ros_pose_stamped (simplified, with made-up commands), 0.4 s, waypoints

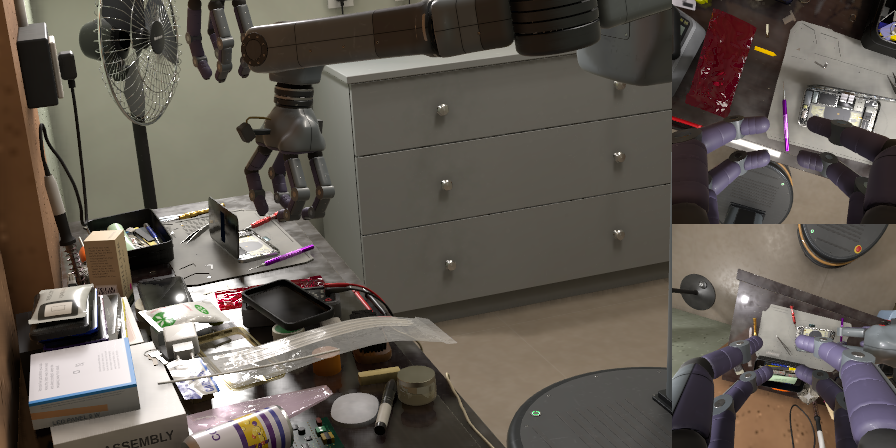R 730 -188 278, -1 0 -100, -33 95 0, 41, tips 22 -36 176, 22 24 176, -22 24 176, -22 -25 176. L 695 30 69, 17 3 -99, 32 -95 3, 41, tips 22 35 160, 22 -25 156, -22 -25 156, -22 26 156. Camera 992 1533 564, -23 -92 -32, -96 27 -8
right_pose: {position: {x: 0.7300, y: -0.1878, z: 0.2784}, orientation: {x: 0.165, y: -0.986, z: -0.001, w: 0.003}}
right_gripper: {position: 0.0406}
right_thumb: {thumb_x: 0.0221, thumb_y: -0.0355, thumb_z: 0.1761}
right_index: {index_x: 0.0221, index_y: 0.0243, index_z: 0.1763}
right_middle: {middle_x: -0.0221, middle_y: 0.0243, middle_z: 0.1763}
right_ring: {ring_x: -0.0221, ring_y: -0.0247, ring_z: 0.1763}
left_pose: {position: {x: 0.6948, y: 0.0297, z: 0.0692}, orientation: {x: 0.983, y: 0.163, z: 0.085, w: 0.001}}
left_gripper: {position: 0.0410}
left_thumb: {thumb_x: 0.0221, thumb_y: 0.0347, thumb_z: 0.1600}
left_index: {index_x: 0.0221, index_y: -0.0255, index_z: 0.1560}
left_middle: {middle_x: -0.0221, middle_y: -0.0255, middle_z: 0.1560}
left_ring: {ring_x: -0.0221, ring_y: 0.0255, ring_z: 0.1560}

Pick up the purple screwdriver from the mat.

right_pose: {position: {x: 0.7410, y: -0.1663, z: 0.2849}, orientation: {x: 0.200, y: -0.980, z: 0.002, w: 0.000}}
right_gripper: {position: 0.0171}
right_thumb: {thumb_x: 0.0221, thumb_y: -0.0206, thumb_z: 0.1731}
right_index: {index_x: 0.0221, index_y: 0.0081, index_z: 0.1713}
right_middle: {middle_x: -0.0221, middle_y: 0.0081, middle_z: 0.1713}
right_ring: {ring_x: -0.0221, ring_y: -0.0086, ring_z: 0.1712}
left_pose: {position: {x: 0.6969, y: 0.0266, z: 0.0514}, orientation: {x: 0.983, y: 0.161, z: 0.087, w: 0.002}}
left_gripper: {position: 0.0262}
left_thumb: {thumb_x: 0.0221, thumb_y: 0.0241, thumb_z: 0.1561}
left_index: {index_x: 0.0221, index_y: -0.0212, index_z: 0.1560}
left_middle: {middle_x: -0.0221, middle_y: -0.0212, middle_z: 0.1560}
left_ring: {ring_x: -0.0221, ring_y: 0.0212, ring_z: 0.1560}
